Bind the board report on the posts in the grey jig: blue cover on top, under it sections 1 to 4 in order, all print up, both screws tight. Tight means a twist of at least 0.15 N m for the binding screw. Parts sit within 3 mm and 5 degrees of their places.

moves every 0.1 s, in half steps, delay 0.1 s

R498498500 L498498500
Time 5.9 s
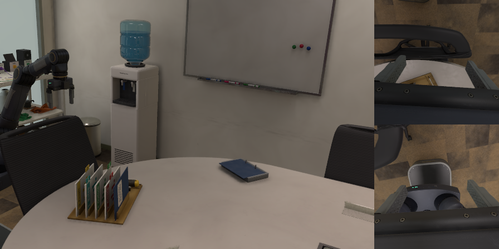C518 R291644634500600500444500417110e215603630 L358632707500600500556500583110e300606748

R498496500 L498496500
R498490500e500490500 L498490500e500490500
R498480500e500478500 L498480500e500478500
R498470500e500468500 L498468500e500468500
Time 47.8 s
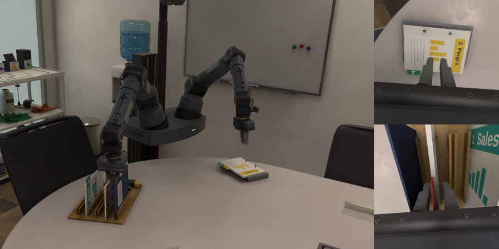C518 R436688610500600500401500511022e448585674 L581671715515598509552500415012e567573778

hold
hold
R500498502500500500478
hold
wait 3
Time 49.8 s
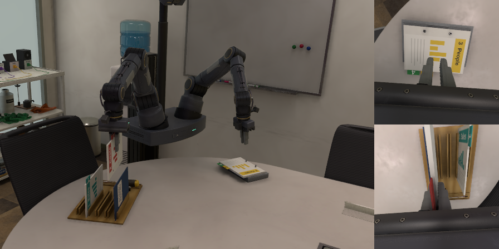C518 R438647611502600501401502510005e448567686 L581671715515598509552500415012e567573778

R598522575515478462500
R606530581517476460500
R610534582518474458500
R608534583518474458500
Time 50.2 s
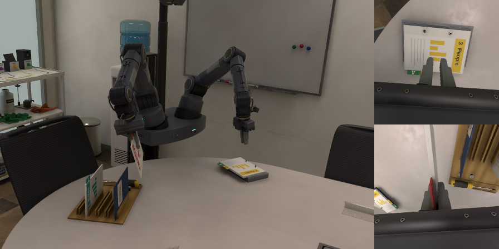C518 R457649626526596513404527496005e446563691 L581671715515598509552500415012e567573777

R606534583517476460500
R606534583515478460500
R606534583515480460500
R606532583513482463500e514522477
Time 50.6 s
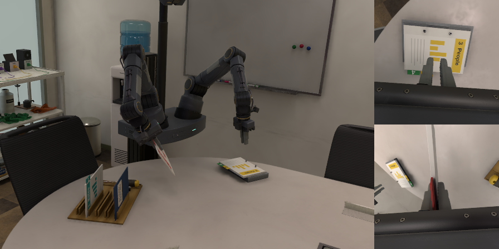C518 R483658645551579533420558484005e445564689 L581671715515598509552500415012e567573777

R604532584512484465500
R606532581508486468500
R604534582508488470500
R603534580507490474500
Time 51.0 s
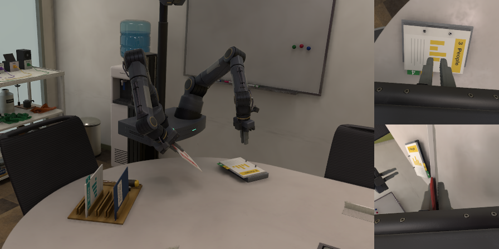C518 R506665662564562546439577481005e448569685 L581671715515598509552500415012e567573778

R600534576506494476500
R601534578504496477500
R603534578504500479500
R600534576502502481500
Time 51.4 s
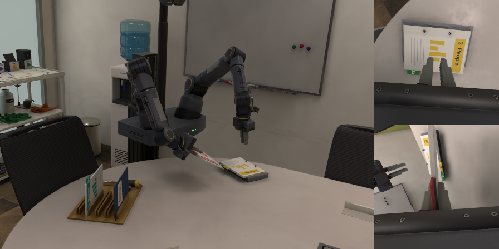C518 R528672678572547551455588482005e453578678 L581671715515598509552500415012e567573778

R600534576500502482500
R601536578500502482500
R602536576500502482500
R598536573501502484500
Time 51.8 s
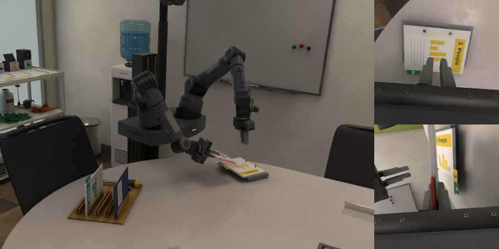C518 R550680695578536551467593484005e460591670 L581671715515598509552500415012e567573778

R590538566504502481500e551602478
R580544556508502478500
R556540538509502482500
R535532524508502486500
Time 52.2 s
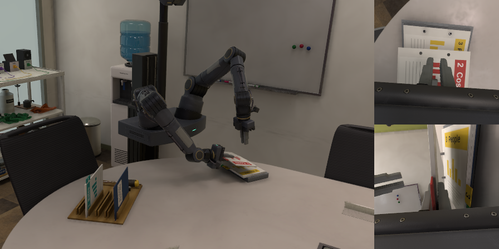C518 R568689708583522552481598489005e470613665 L581671715515598509552500415012e567573778

R516518511
hold
hold
R498500502
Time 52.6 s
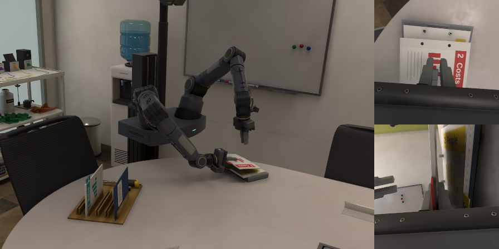C518 R571692709584517551485599491005e473623665 L581671715515598509552500415012e567573778

hold
hold
R498500502500500498500
hold
hold
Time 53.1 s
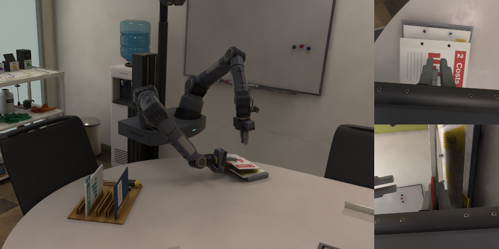C518 R571692710584516551486599491005e473623665 L581671715515598509552500415012e567573778

hold
R512500510
R526502517500502500500
R532502520
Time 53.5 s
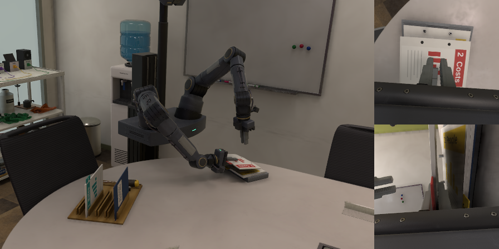C518 R573693711584516551486599491005e473624665 L581671715515598509552500415012e567573778

R530502517500504500500
R519504513
R510508508
R503508506
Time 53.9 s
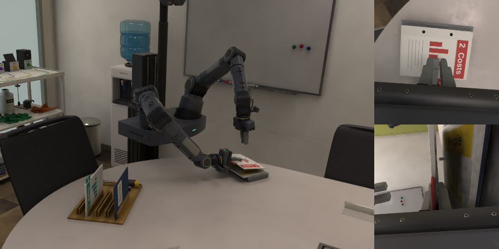C518 R578694713585516550486599492005e477628666 L581671715515598509552500415012e567573778

R500508502
R498512500
R498514502
R498510502
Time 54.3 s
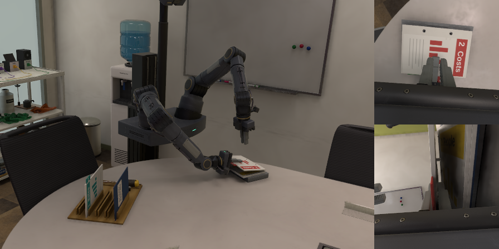C518 R579696714585516550486599492005e477630666 L581671715515598509552500415012e567573778

hold
hold
hold
hold
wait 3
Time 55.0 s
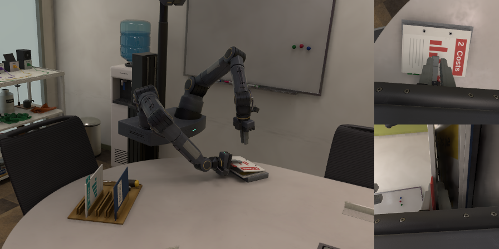C518 R579697714585516550486599492005e478631667 L581671715515598509552500415012e567573778

R500494502498500502510
R500492502497500505508
R500492502497500507500
R498494502497500507500
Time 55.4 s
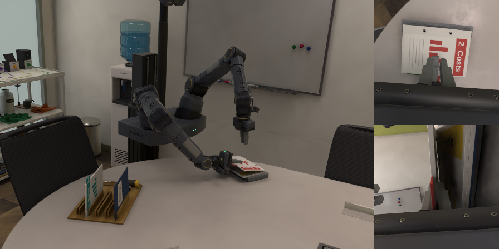C518 R579696714585519550484598490009e478629666 L581671715515598509552500415012e567573778

hold
hold
hold
hold
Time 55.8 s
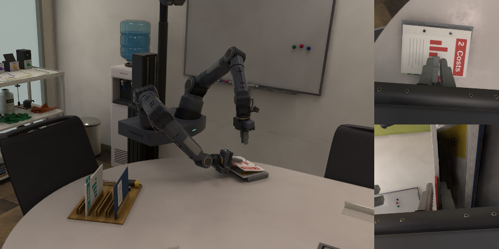C518 R579696714584521549481598489013e478627666 L581671715515598509552500415012e567573778

hold
R480498492498500500500
R461498479498498502500
R448496472498498502500
R445496470498498502500
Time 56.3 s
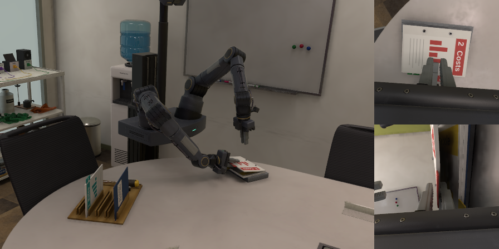C518 R573696711584523550481597489013e475625666 L581671715515598509552500415012e567573778

R440498465498498502500
R436496464498498502500
R429492461497500505500
R426486457497500505500
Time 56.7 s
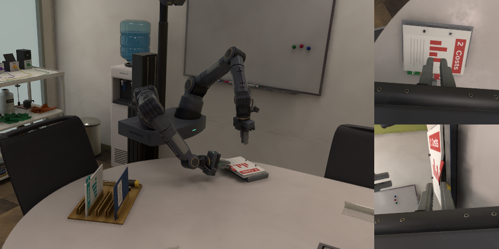C518 R562696704583524550479597487013e467618664 L581671715515598509552500415012e567573778

R421466450495500507500e459424508
R414446447494498509500
R412432446492498512500
R407428443492500514500
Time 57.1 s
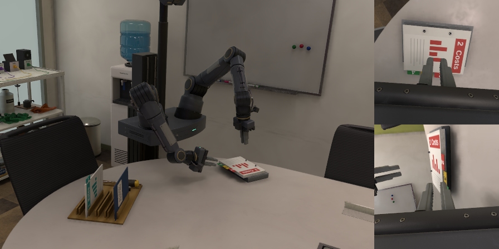C518 R543687691581532549473595483013e458603666 L581671715515598509552500415012e567573778

R407428443492500512500
R407428443492500512500
R407428443492500512500
R407426443492500512500
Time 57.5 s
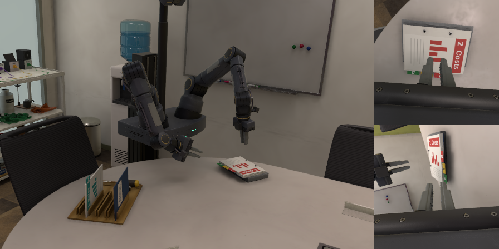C518 R523672679578542547464591478013e448582675 L581671715515598509552500415012e567573777

R405428439492500514500
R407434443492500514500
R405438439493502516500
R405448441494506520500
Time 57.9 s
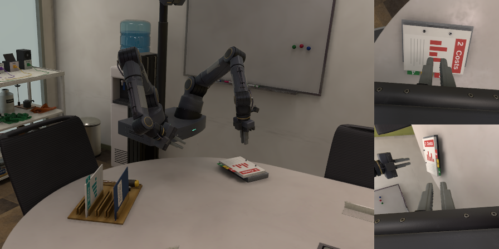C518 R502658666573552543455585473013e441568687 L581671715515598509552500415012e567573777

R400460438492508524500
R400472438493510526500
R400482436491514528500
R395492433490518533500
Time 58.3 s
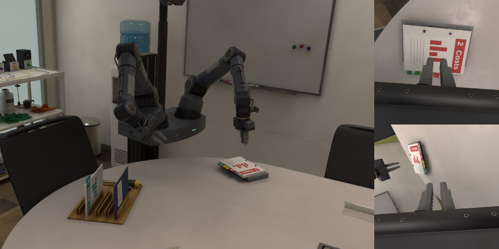C518 R481650652565567535439574473013e438563693 L581671715515598509552500415012e567573777

R391502432491520536500
R391512434491524538500
R389524432490526541500
R385530431488528545500
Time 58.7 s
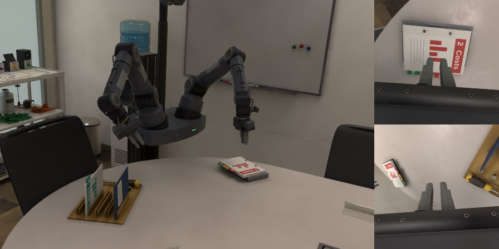C518 R457651637549585521417553481013e437563693 L581671715515598509552500415012e567573777

R385534431489530547500
R382536429489532547500
R389534434490530545500
R401530440490526541500
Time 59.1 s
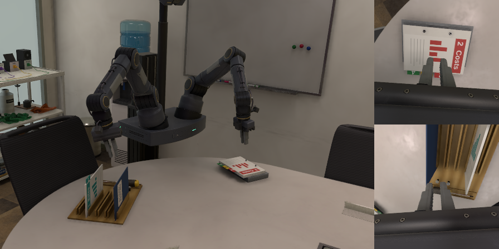C518 R432659621521598507402521498013e438568688 L581671715515598509552500415012e567573778

R424522454492520532500
R448516472494514522500
R475508487496508511500
R493502497497502505500
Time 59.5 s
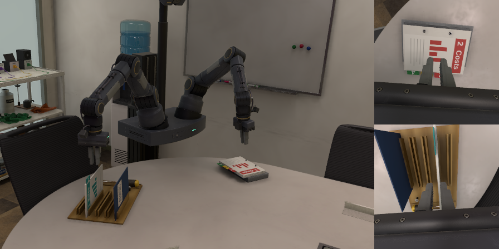C518 R417663613501600501401501511013e440574682 L581671715515598509552500415012e567573778

hold
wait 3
R501498504
hold
hold
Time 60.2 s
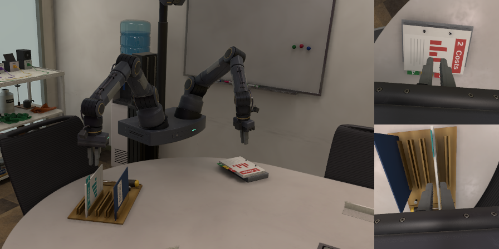C518 R417663612500600500401500512013e440574681 L581671715515598509552500415012e567573778

hold
R501516504500500500509
R501534504
R498544502
R498546502
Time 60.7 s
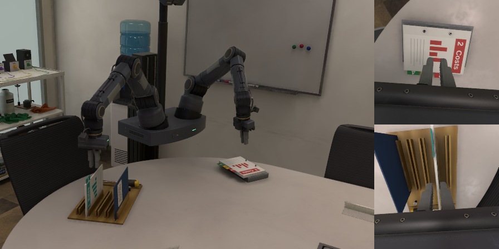C518 R417667613500600500401500512013e440576680 L581671715515598509552500415012e567573778

R501548504
R503550504
R500548502
R498548502
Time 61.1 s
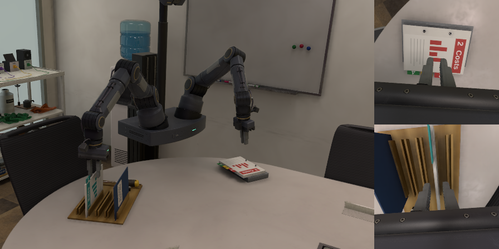C518 R417678612500600500401500511022e440580677 L581671715515598509552500415012e567573778

R498542502
R500534502
R500518502
hold
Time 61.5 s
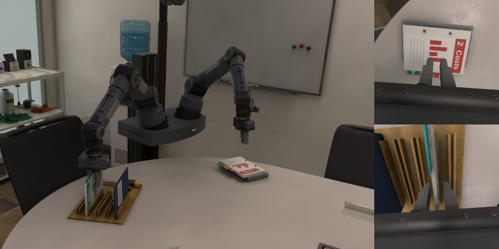C518 R417688612500600500401500512022e439586674 L581671715515598509552500415012e567573778

hold
hold
R501498504
R501498504500500500478
hold
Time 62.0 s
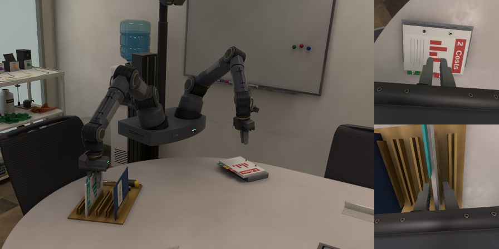C518 R417688613500600500401500512022e439586674 L581671715515598509552500415012e567573778

hold
hold
hold
hold
hold
